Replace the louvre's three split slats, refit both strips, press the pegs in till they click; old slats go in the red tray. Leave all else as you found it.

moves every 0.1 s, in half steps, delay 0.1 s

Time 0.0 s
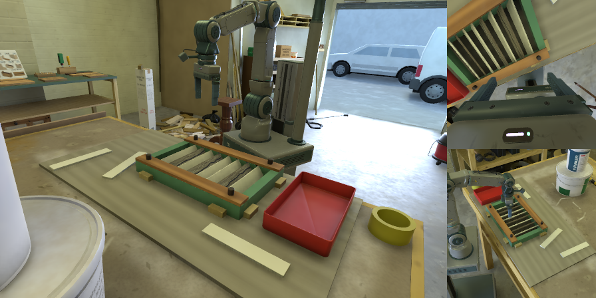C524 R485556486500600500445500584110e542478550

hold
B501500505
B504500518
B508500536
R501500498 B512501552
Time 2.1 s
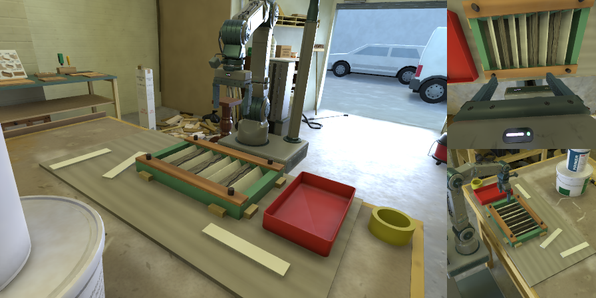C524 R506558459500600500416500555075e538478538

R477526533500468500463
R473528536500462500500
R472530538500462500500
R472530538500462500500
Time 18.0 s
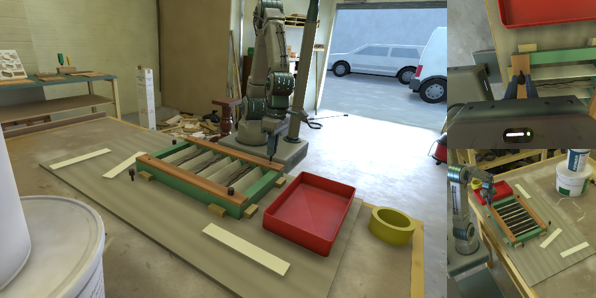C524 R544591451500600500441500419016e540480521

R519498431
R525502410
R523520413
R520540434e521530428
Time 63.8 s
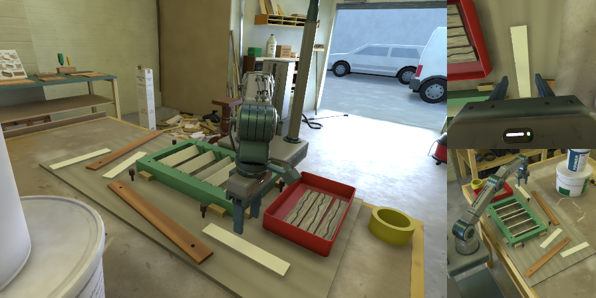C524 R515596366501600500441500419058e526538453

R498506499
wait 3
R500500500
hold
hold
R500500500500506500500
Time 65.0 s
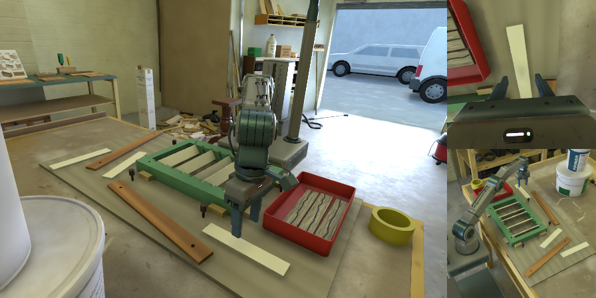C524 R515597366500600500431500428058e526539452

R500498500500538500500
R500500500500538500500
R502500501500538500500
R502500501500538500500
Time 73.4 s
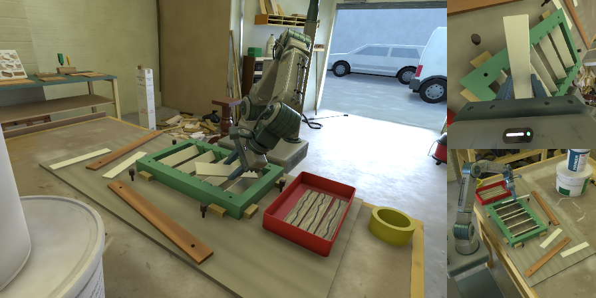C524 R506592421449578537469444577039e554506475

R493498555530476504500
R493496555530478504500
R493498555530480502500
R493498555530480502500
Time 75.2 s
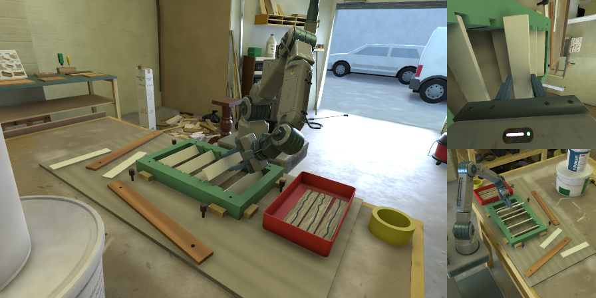C524 R506596441434557548454418534039e559505478

R512516495
R510518494
R508518493
R508514493
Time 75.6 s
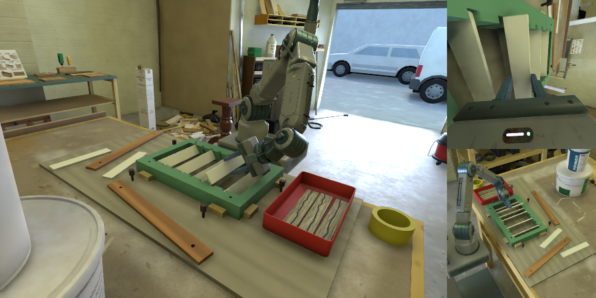C524 R508600440433558547453419534039e561507476

R505508498
hold
R500500500
hold
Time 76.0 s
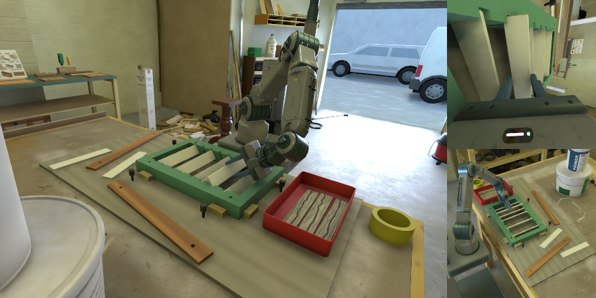C524 R509601440433558546453419534039e561508475

R500500500500500500510
R499500502500500500505
R500502500
R501502498497500496500
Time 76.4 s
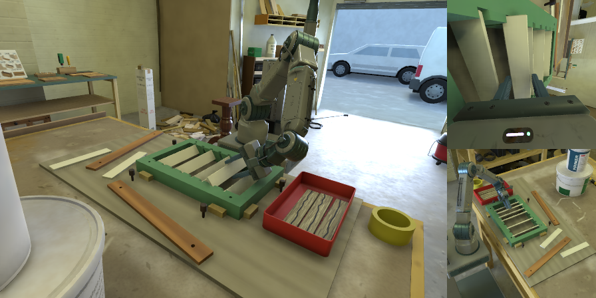C524 R509601440433558546453419534044e561508475

R500504500494500490500
R500508500487500482500
R500512500483502476500
R500512500480502472500
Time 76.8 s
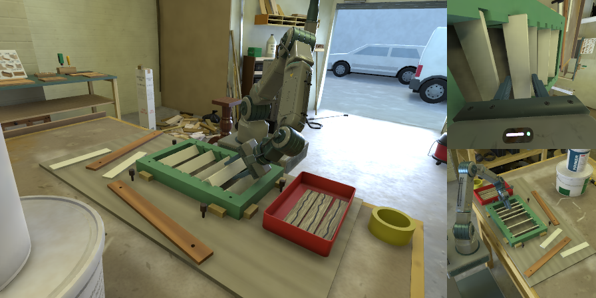C524 R509603440441570541444428541044e557503479

R501512498479500471500
R504510497479500471500
R504508497479500471500
R504506496480500472500
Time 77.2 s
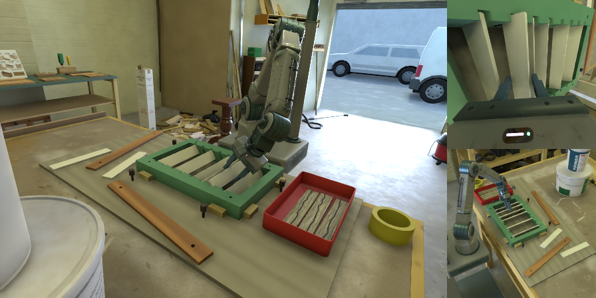C524 R509605439458586529431449551044e549497485

R504500496482500473500
R506492496483500476500
R506486496484500479500
R506484496487500485500
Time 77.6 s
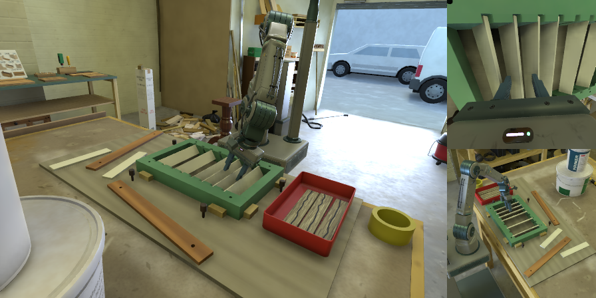C524 R511604438475595517423470556044e542491493

R504488496492500489500
R504494497496500494500
hold
hold
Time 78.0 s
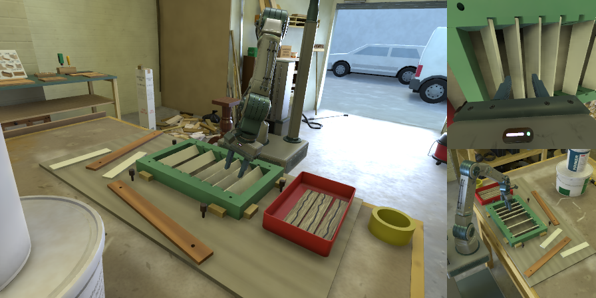C524 R512602438480597513422476557044e540490495

hold
R496484503
R489468504499500497500
R463466511499496497500
R435476519500494496514
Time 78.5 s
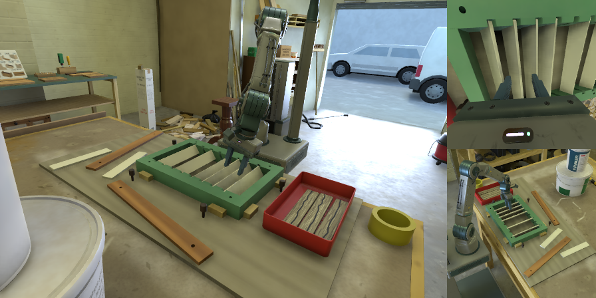C524 R510598438481597513421477557044e538488499

R412488523499492493500
R402494527497490492500
R399496528496490494500
R399498528496490494500
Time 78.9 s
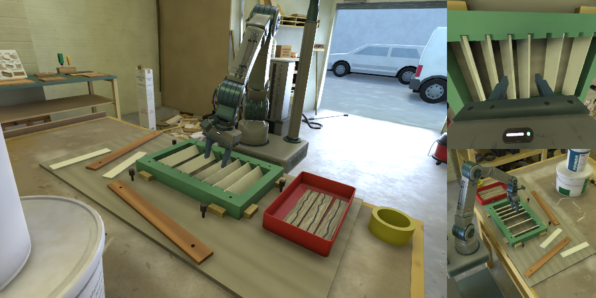C524 R491596443485598510417482552058e530487501

R399498528499490493500e462506495
R397498527498490495500
R399498528496490494500
R398498530496490494500
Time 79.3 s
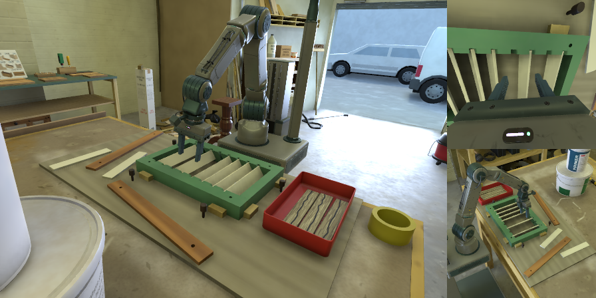C524 R469595449489599508412487546058e520489500

R398498530496490494500
R399498528496490494500
R399498528496490494500
R399498528496490494500
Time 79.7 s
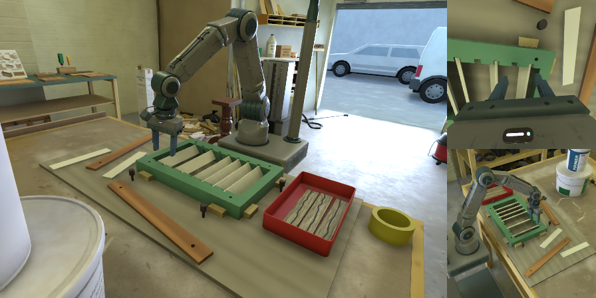C524 R446594455494600504408493539058e507493499

R399498528496490494500
R399498528496490494500
R406500527498490495500
R420504522497492496500
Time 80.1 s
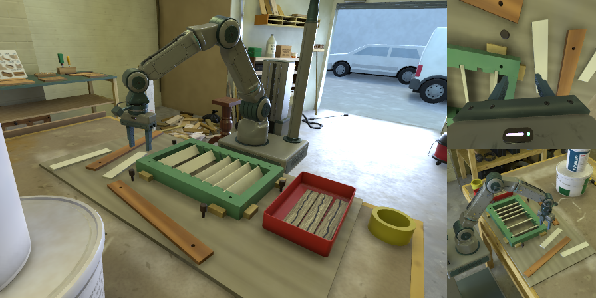C524 R424594461499600501405499532058e492500499

R446516513496496498500
R474524507498498499500
R493518501
hold
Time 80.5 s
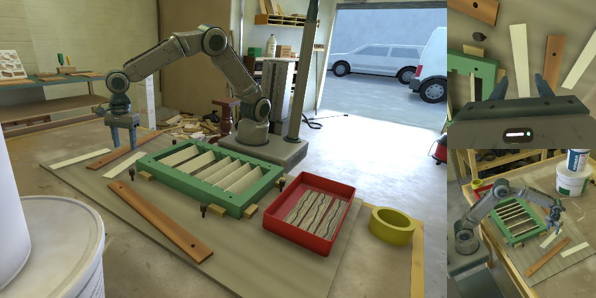C524 R414598464501600500404501529058e486505499

hold
hold
R500516500
R502534501
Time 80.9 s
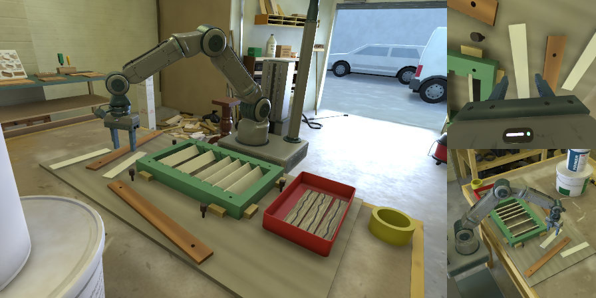C524 R414598463501600500404501529058e486505499

R503554499
R501564498499500502500e489522481
R500554500
R500536500
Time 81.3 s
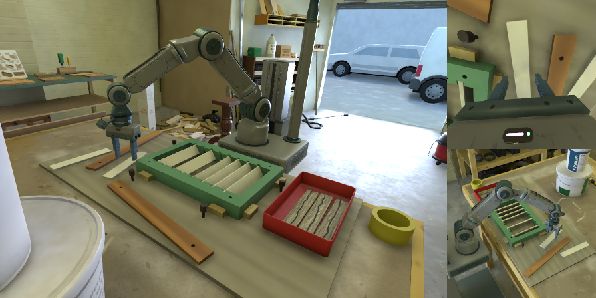C524 R415610463501600500404501529058e483509496

R500516500
hold
hold
R500500500500500500467
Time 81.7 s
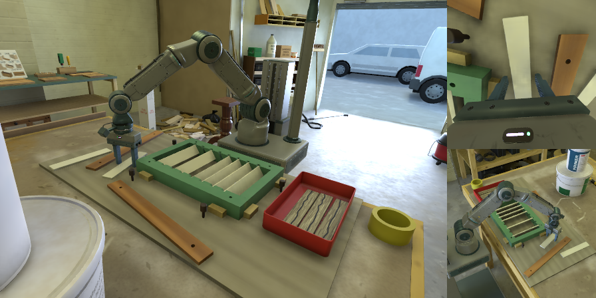C524 R415613463500600499404501529058e483510496

hold
hold
hold
hold
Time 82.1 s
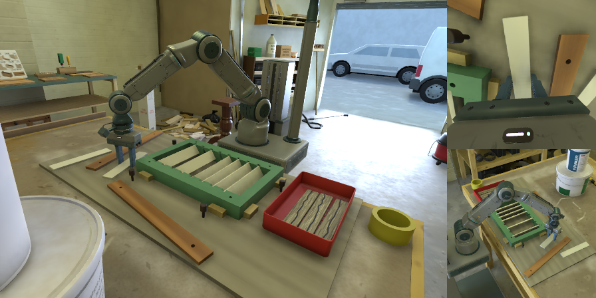C524 R415613463500600499404501529039e483510495

hold
R500482500
R500460500
R502428501
R504410500502500501500
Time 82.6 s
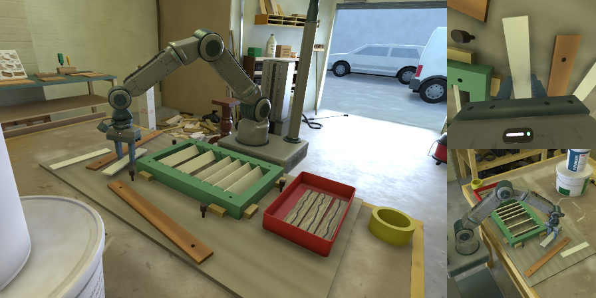C524 R415605463500600499404500529039e485507497

R518420500505502507500
R536444500509506513500
R557470497514510521500
R571490497518512527500
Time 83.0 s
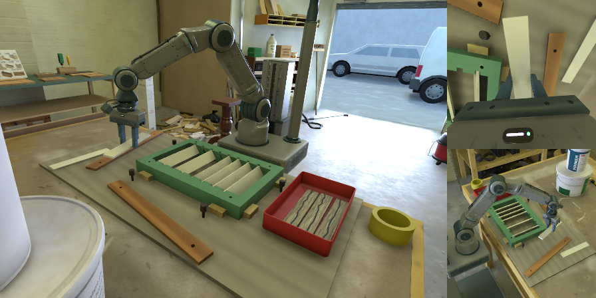C524 R422592463491599506406489533039e497498498

R578500496519512529500
R580500497519510529500
R579500499519510529500
R580498497518512531500
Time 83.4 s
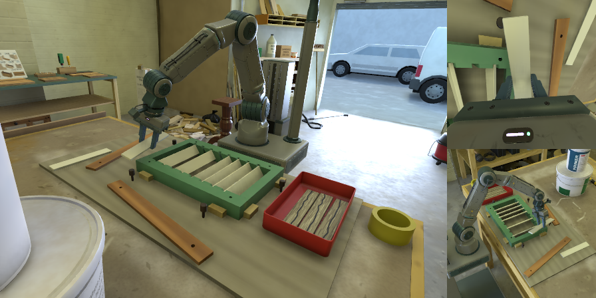C524 R439592463470593521414464537039e517492495

R580498497518512531500
R580498497516512530500
R580498497515512532500
R580498495514510534500
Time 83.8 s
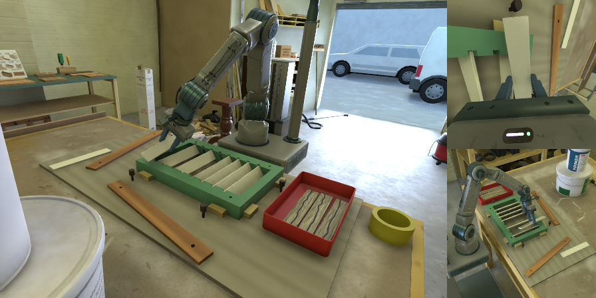C524 R456592463451580535429441538039e534492492

R580496495514510534500
R580498497513510533500
R572506494511508528500
R563514489509506522500
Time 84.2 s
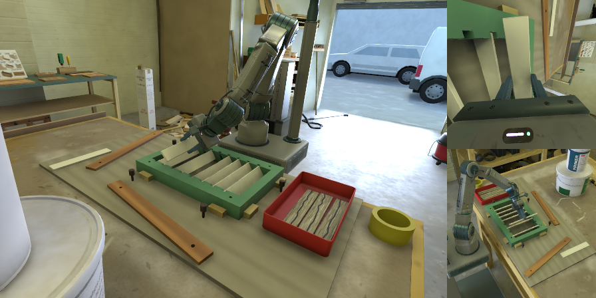C524 R473592462436563545448422535039e549496486

R544522488507504513500
R525526490
R510518494500500500500
hold
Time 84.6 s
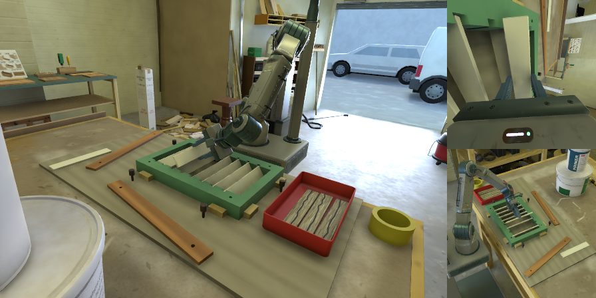C524 R480596459434557548454418534039e554501481

hold
hold
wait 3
R503504499
R505510498
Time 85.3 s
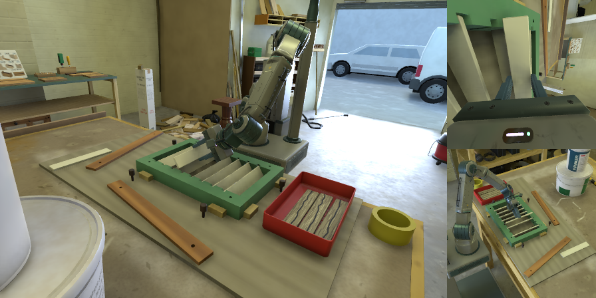C524 R480597459434557548454418534039e555501481

R509516496
R510518494
R511518492
R510516494
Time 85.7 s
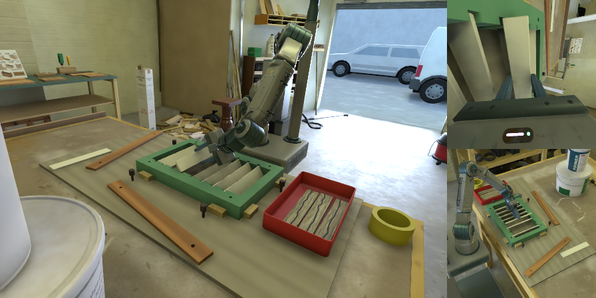C524 R482601458434557548454418534039e556503479

hold
R501502498
hold
R500500500
R500500500500500500510
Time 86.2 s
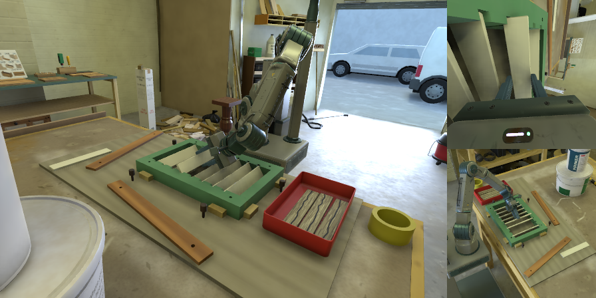C524 R483602458434557548454418534039e556504478

R500500500500500500505
hold
hold
R500500500498500499500
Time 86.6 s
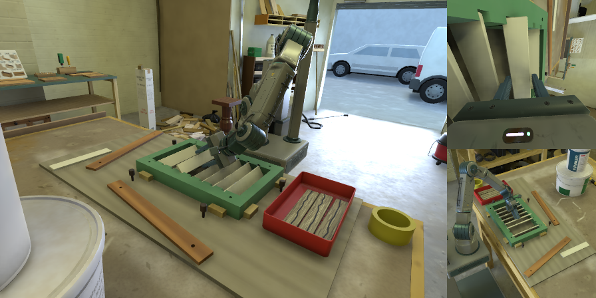C524 R483602458434557548454418534043e556504478

R500502500496500496500
R500504500493500492500
R500508500486500484500
R500512500481500475500
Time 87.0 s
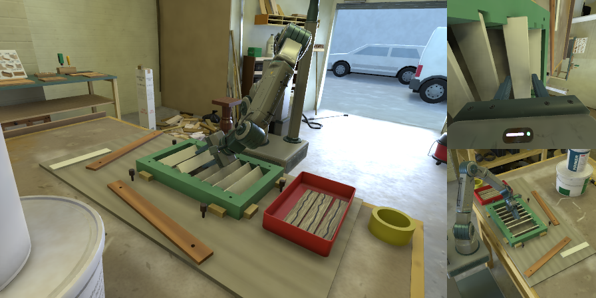C524 R483602458436563545450422537043e553501481

R500514500480500472500
R501514498480502472500
R504512497479500471500
R504508496479500471500
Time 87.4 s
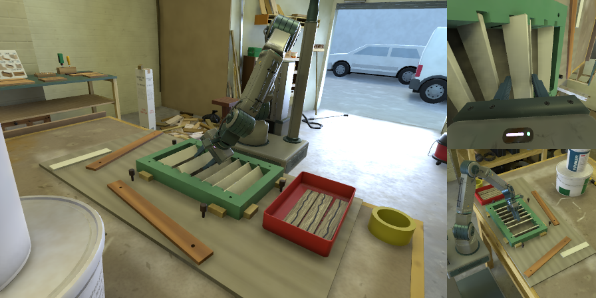C524 R483605457452580535436440548043e544494488

R506504496480500472500
R506502496482500473500
R506494496483500476500
R507486495484500479500
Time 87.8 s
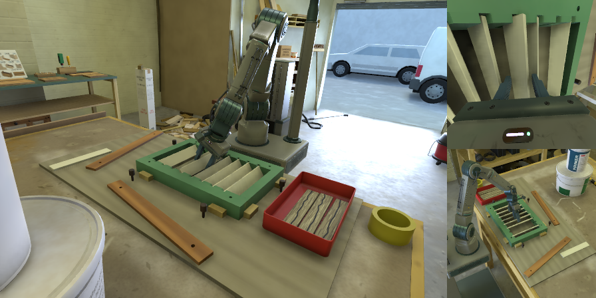C524 R484606456469593522426462555044e536489496

R506484496488500483500
R504486497492500489500
R502492496495500493500
hold
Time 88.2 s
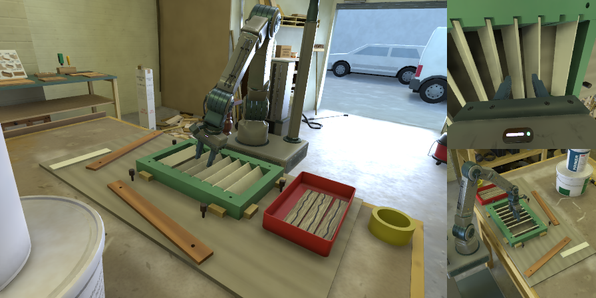C524 R486603455480597514422475558044e532487502

hold
hold
R497484501
R487468503
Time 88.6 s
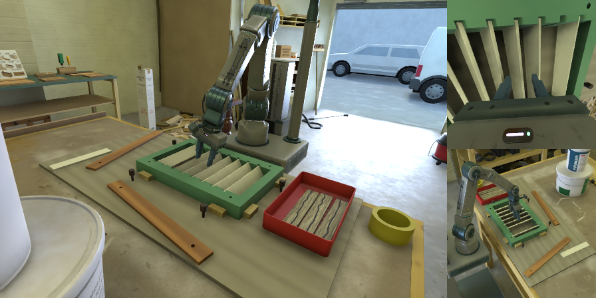C524 R486602455481597514422476558044e532487502

R458466508498500499500
R427476513496500498514
R404488513496502496500
R396496515496502496500
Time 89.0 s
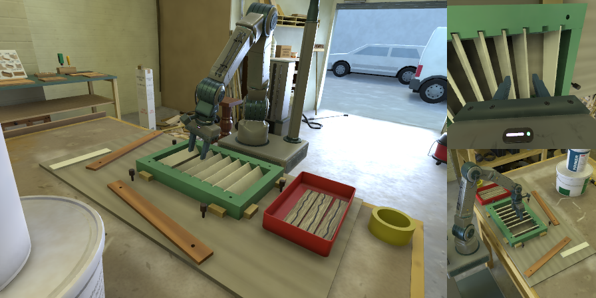C524 R474596457482598512422478558058e527486504

R392498515495500497500
R391498517495500497500e451518478
R391496517495500497500e448522479
R392498515495500497500e442524482
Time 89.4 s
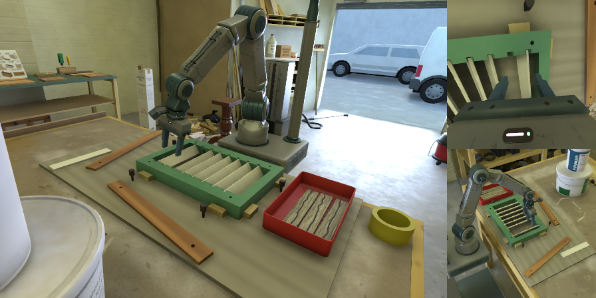C524 R451596460485599508422483560058e516490499

R392498515495500497500e436528486
R394498516495500497500e432532488
R394498516493500496500e428536491
R394498516493500496500
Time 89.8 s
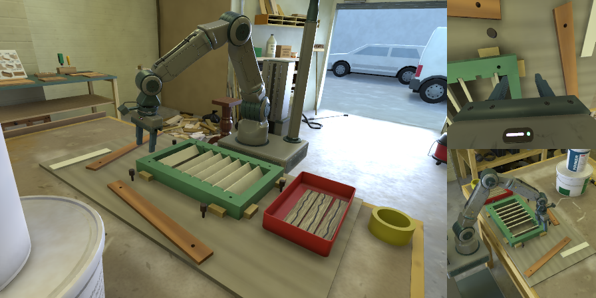C524 R428595463488599504421488560058e501497497

R392498515495500497500
R392498515495502497500
R392498515496502496500
R394498514496500496500
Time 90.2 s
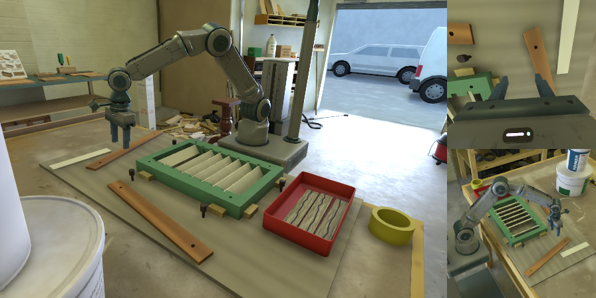C524 R404594467491600500421493561058e484509497

R393498514495500497500
R395498513492500498500
R409500513495500497500
R424500509496500498500
